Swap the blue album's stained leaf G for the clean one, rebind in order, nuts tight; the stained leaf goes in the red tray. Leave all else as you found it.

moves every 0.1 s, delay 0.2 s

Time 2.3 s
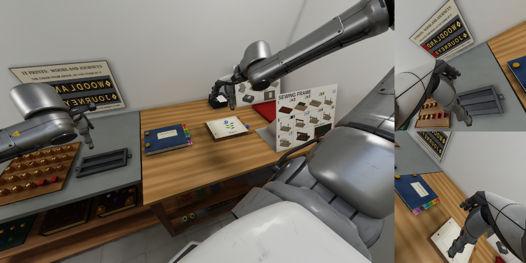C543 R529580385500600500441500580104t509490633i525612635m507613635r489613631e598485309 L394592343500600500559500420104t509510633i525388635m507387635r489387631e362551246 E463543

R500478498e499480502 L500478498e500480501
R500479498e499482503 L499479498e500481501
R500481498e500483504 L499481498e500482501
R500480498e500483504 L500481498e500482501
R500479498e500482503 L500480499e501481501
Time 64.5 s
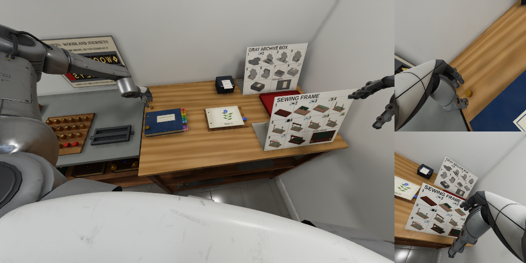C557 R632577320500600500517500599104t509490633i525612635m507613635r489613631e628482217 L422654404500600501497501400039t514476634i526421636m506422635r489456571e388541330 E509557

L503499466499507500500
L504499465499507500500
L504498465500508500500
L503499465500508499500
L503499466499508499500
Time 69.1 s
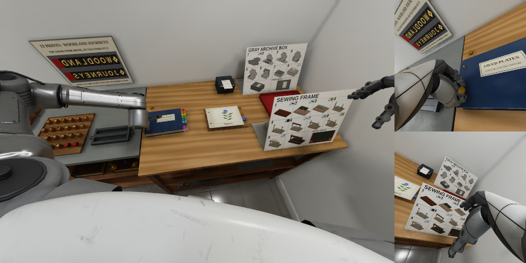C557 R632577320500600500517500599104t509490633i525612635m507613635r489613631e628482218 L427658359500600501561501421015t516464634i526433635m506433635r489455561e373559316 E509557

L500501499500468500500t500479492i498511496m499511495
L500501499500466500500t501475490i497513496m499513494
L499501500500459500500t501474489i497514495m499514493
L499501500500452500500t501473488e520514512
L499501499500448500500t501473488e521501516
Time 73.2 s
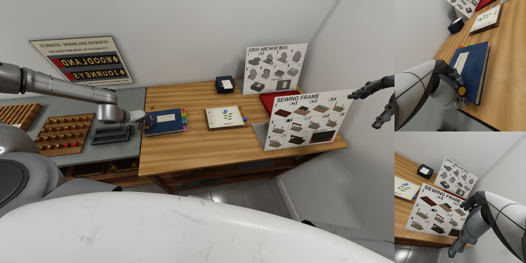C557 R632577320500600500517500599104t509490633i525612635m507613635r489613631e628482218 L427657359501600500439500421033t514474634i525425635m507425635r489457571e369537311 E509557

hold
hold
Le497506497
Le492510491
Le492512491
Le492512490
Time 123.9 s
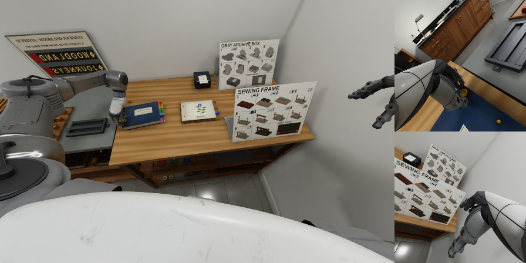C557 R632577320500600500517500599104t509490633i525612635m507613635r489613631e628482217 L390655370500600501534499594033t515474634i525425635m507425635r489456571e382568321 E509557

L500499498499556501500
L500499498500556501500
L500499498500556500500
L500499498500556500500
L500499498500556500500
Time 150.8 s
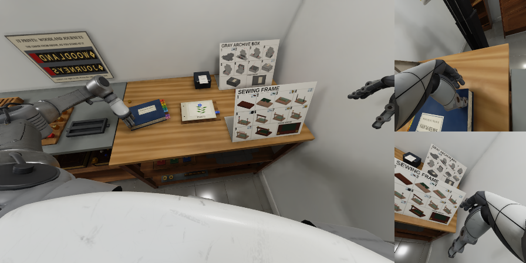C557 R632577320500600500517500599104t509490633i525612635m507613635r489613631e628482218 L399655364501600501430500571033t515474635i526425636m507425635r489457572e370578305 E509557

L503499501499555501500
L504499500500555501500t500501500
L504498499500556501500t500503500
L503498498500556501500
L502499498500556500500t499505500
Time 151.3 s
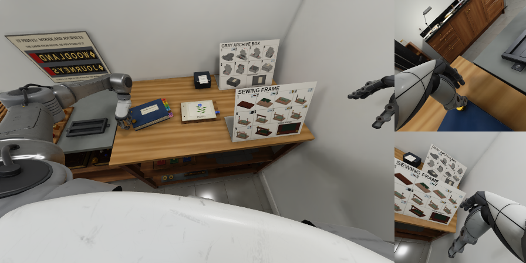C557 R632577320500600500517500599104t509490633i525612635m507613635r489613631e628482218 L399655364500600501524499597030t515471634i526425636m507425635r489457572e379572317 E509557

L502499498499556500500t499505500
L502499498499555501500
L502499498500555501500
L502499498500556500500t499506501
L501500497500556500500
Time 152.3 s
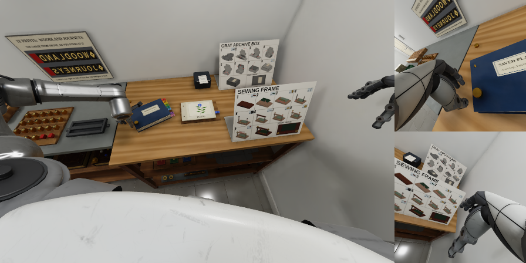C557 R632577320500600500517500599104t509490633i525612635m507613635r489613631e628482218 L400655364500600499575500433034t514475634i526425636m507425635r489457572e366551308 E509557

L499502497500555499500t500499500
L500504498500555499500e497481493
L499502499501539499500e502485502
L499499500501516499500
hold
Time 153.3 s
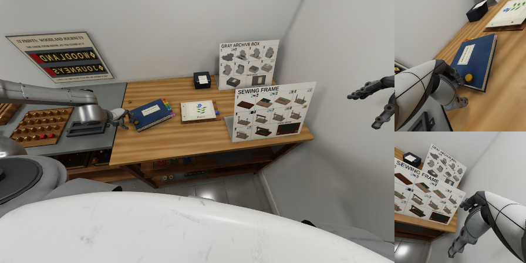C557 R632577320500600500517500599104t509490633i525612635m507613635r489613631e628482218 L399657364500600500478500402033t515474634i526425636m507425635r489457572e359539298 E509557

hold
L502499499
hold
hold
L500493499
L500488499501501500500
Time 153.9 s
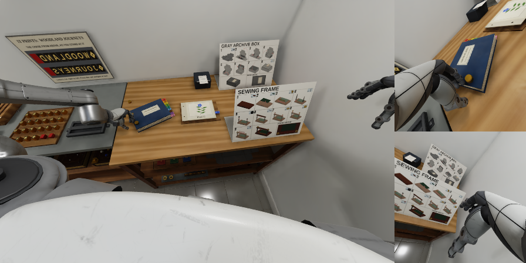C557 R632577320500600500517500599104t509490633i525612635m507613635r489613631e628482218 L400657364500600500478500402033t515474634i526425636m507425635r489457572e359539298 E509557

L504488501
L509492502
L515495504
L517498505
L517500506
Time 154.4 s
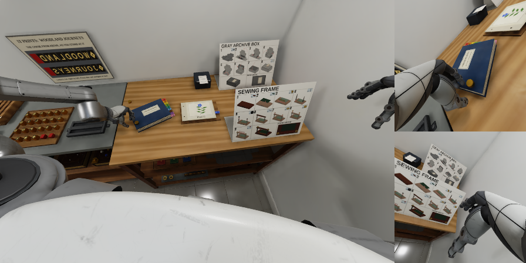C557 R632577320500600500517500599104t509490633i525612635m507613635r489613631e628482218 L402653365500600501477501403033t515474634i526425636m507425635r489457572e359536297 E509557

L514502504
L509504502
L504507500
L501508499
L500508499
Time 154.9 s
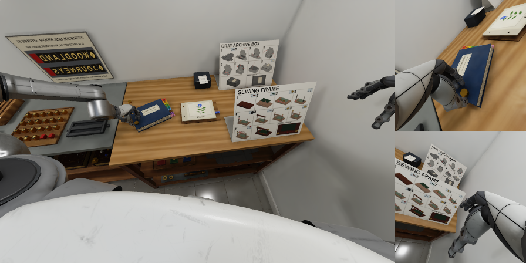C557 R632578320500600500517500599104t509490633i525612635m507613635r489613631e628482218 L409654367500600500477500403033t515474634i526425636m507425635r489457572e361539301 E509557

L500505499
L500501499
hold
hold
hold
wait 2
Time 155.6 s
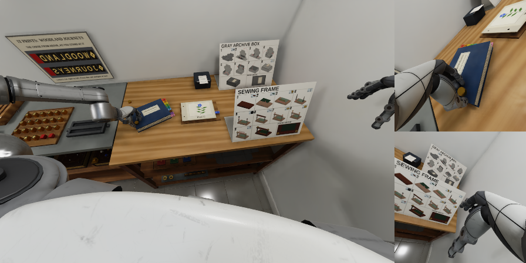C557 R632577320500600500517500599104t509490633i525612635m507613635r489613631e628482218 L409657367500600500477500403033t515474634i526425636m507425635r489457572e362542302 E509557

hold
L499500498t501496500i500505500m500504500
L499501498500499500500t501495500i500506500m500507500
L499501498t501495500i500506500m500505500
Lt501495500i500506500m500505500
Lt501495500m500502500
Lt501495500i499501500m500501500
Lt501492498i499507498m500505498r500500499
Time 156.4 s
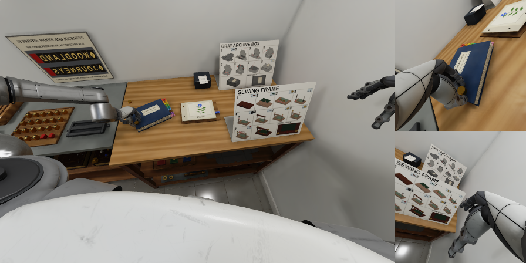C557 R632577320500600500517500599104t509490633i525612635m507613635r489613631e628482218 L409658367500600500478500402021t515468634i526432636m507431636r489457572e362542302 E509557

L500501498499497500500t503474490i497515495m499513494r500500497
L500501498499478500500t505462481i496523491m499520490e501511503
L501500498500458500500t503468485i497519492m499516492r500500497
L500500499500448500500t502474489i498516494m499516493r500500497
L500500499500446501500t502475490i498514495r500500497
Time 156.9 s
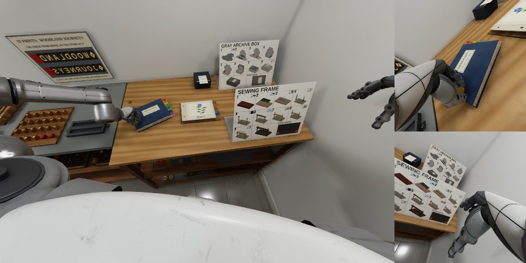C557 R632577320500600500517500599104t509490633i525612635m507613635r489613631e628482218 L409657367501600500500500400013t516463634i525435635m507432635r489457569e362544302 E509557

L500499499500445501500t502475490i496512496m499516494r500500497e521524527
L499499499500445501500t502477491i497508497m499514495r500499497
L499499499499446501500t501482494i499501500m499512496r500499497
L499500498499446500500t500485495i500498501m499512496r500499497
L500500498499447500500t499492497i500499500m499511496r500499497
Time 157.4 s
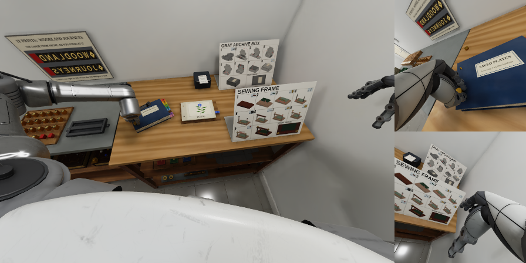C557 R632577320500600500517500599104t509490633i525612635m507613635r489613631e627482217 L409657367500600500589500455005t517460633i524445632m507431636r489456564e372559314 E509557

L500500497499447500500t498497499i500499500m500510497
L502499499500447500500t499500500i500501500m500506498r500499499
L502499501500446500500t498510503i501493502m500498501r500501508
L501499501500447500500t498509503m500498501e518514510
L501499500500447500500m500499501r500501506
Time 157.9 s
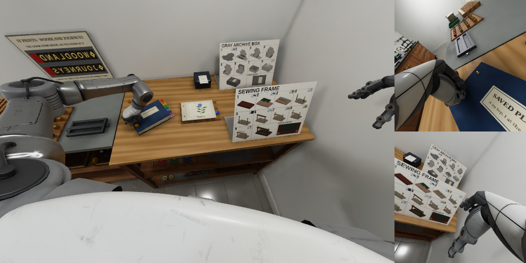C557 R632577320500600500517500599104t509490633i525612635m507613635r489613631e628482218 L409657367500600500591500542000t518455631i525442634m507436634r489455561e381568321 E509557

L501499500500447500500r500500504e509512502
L500500499501447499500
L500500500501447499500m499504499
L500500500501447500500m499505498r500500501
L500501501501447500500m499506498
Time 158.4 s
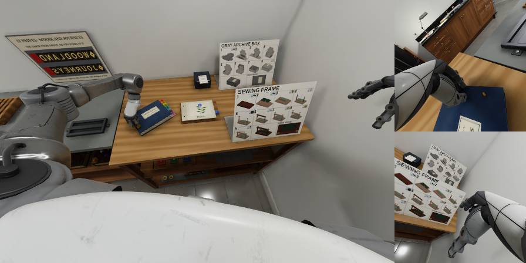C557 R632577320500600500517500599104t509490633i525612635m507613635r489613631e628482218 L409657367500600499504501600015t516464634i526435635m508431637r489456571e386577321 E509557

L500500500501446500500
L500500499501446500500m499503500
L500501499501447500500m499499501
L499500498502447500500m500498501
L498499498502446500500m500497500
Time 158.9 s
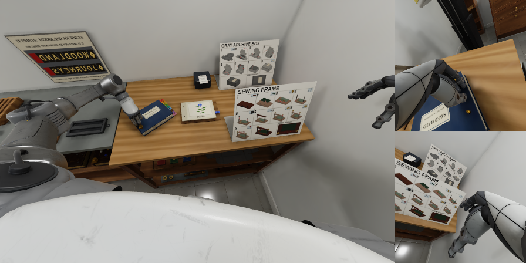C557 R632577320500600500517500599104t509490633i525612635m507613635r489613631e628482218 L409657368499600499418500558011t516464634i526435635m506438635r489456571e375582308 E509557

L497499498502447499500
L498499498502449499500
L500498498502462500500
L501496499502477500500
L501495500501487500500
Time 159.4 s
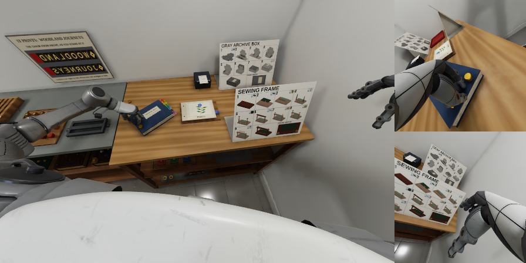C557 R632577320500600500517500599104t509490633i525612635m507613635r489613631e628482218 L409657367500600499404499471013t516464634i526435635m506435635r489456571e360580287 E509557

L500495500501492500500
L500494499501496500500
L500494498
hold
hold
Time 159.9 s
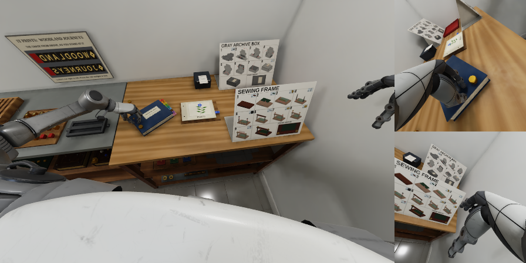C557 R632577320500600500517500599104t509490633i525612635m507613635r489613631e628482218 L409655367500600500410500457013t516464634i526435635m506435635r489456571e358577284 E509557

L500499499
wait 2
L500497499501501500500t500502500i500498500m500498500
L500496499501503500500t499505500i500494500m500494500
L500497499500504500500t499509500i500491500m500491500
L500499499500507500500t499508500i500492500m500492500
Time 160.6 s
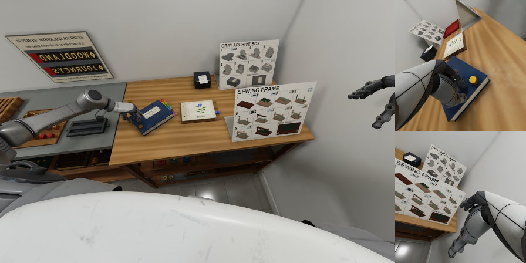C557 R632577320500600500517500599104t509490633i525612635m507613635r489613631e628482218 L409654367500600500409500458015t516465634i526434635m506434635r489456571e357577284 E509557

L500503499500525500500
L501506500500545500500
L502503501500555500500
L502499501500557501500
L502497501499557501500
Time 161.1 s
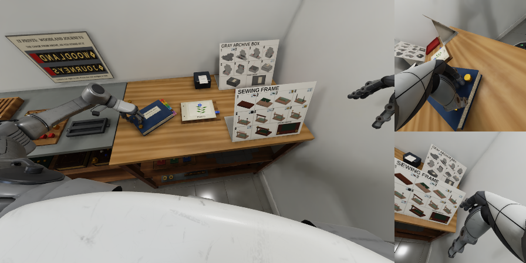C557 R632577320500600500517500599104t509490633i525612635m507613635r489613631e628482218 L409655368501600501400501505032t515473634i526425635m506425635r489456571e363581292 E509557

L501497500499557501500
L501497499500557501500
L502498499500558501500
L501498499500557502500
L501499499500557502500m501498501
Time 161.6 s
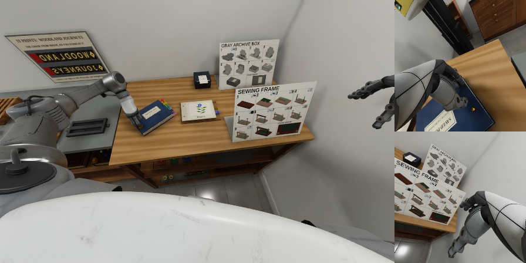C557 R632577320500600500517500599104t509490633i525612635m507613635r489613631e628482218 L409655368502600501456500590032t515474634i526425635m506426634r489456571e379579314 E509557

L501498499500557502500
L501498498500557502500
L500498498500557501500
L500499498500557501500
L500499499500557501500
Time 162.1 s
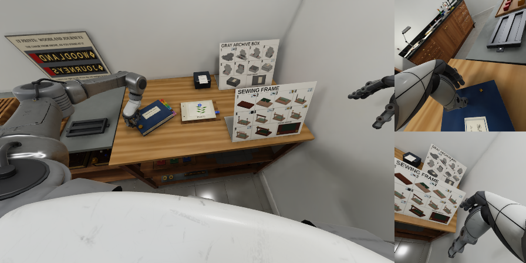C557 R632577320500600500517500599104t509490633i525612635m507613635r489613631e628482217 L409655368501600501557499582033t515474634i526425635m507424635r489456571e385571323 E509557

L500499498500556501500
L500499498500556501500
L500499498500555500500
L500499498500555500500
L499499498500556500500
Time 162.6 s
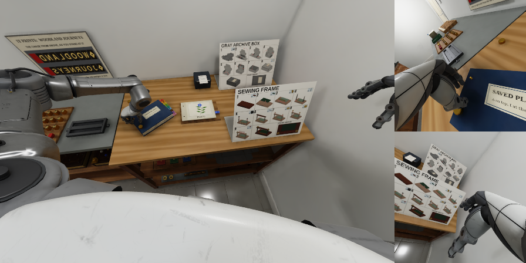C557 R632577320500600500517500599104t509490633i525612635m507613635r489613631e627482218 L409655367500600500598500479033t515474634i526425635m507424635r489456571e376558319 E509557

L498499498500556500500
L498500497501556499500
L499501497500556499500t500502500
L499501498500555499500
L498501500501548499500
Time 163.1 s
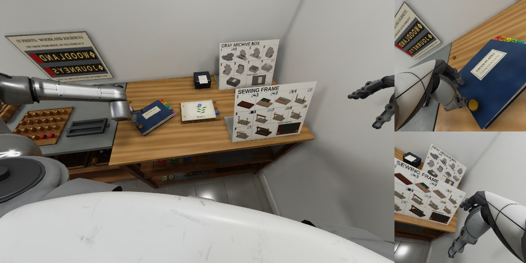C557 R632577320500600500517500599104t509490633i525612635m507613635r489613631e628482218 L409655367499600500540500408032t515473634i526425635m507424635r489456571e366548308 E509557

L498503500500541498500
L499503500500535498500
L499500502501521498500
L499498502
hold
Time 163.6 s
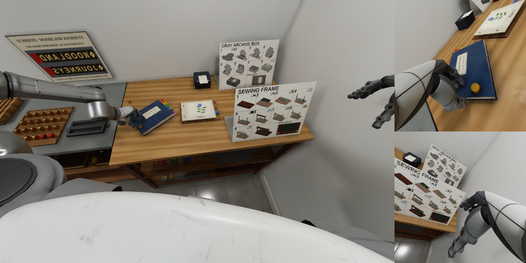C557 R632577320500600500517500599104t509490633i525612635m507613635r489613631e628482218 L409657367500600500460500408033t514474634i526425635m507424635r489456571e364537305 E509557

hold
L499499499500500500500
hold
hold
hold
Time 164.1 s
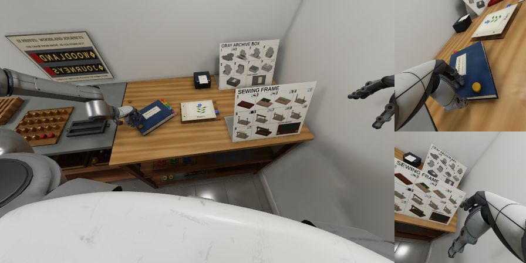C557 R632577320500600500517500599104t509490633i525612635m507613635r489613631e628482218 L409657367500600500459500409033t514474634i526425635m507424635r489456571e365537306 E509557

hold
L501493499
L501487498
L504488495500499500500
L509492492
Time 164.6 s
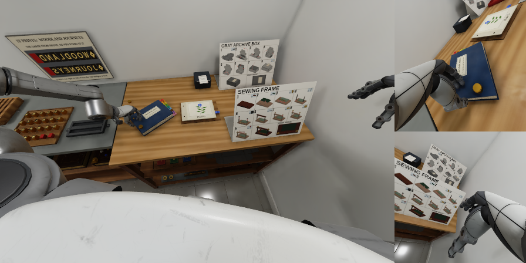C557 R632577320500600500517500599104t509490633i525612635m507613635r489613631e628482218 L409655367500600500459500409033t514474634i526425635m507424635r489456571e365536306 E509557

L512496489
L513498487
L513500487
L512502489
L508504492
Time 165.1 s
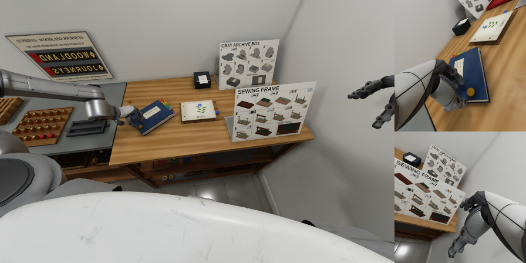C557 R632577320500600500517500599104t509490633i525612635m507613635r489613631e628482218 L414652362500600500460500408033t514474634i526425635m507424635r489456571e362535302 E509557

L504507496
L501509498
L500508499
L499505499
hold
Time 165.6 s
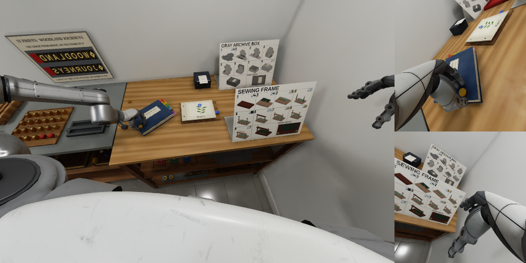C557 R632577320500600500517500599104t509490633i525612635m507613635r489613631e628482218 L417656360500600500460500408033t514474634i526425635m507424635r489456571e362540302 E509557

hold
hold
Le502498503
Le505494507
Le508491511
Le508491511
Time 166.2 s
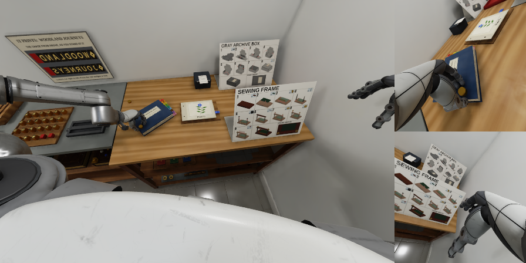C557 R632577320500600500517500599104t509490633i525612635m507613635r489613631e628482218 L417656360500600500460500408033t514474634i526425635m507424635r489456571e363539303 E509557

hold
hold
hold
hold
L499501498t500498500i500502500m499503500
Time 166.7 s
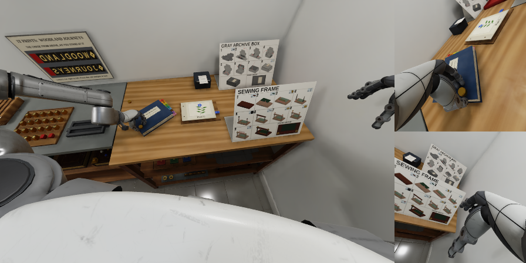C557 R632577320500600500517500599104t509490633i525612635m507613635r489613631e628482218 L417657360500600500460500408033t514474634i526425635m507424635r489456571e364537305 E509557

L499503497500501501500t501495500i500505500m499506500
Lt501491500i500509500m500509500
Lt501496500i500505500m500505500
L499501498t501497500i500506500m500505500
Lt500497500m500500499
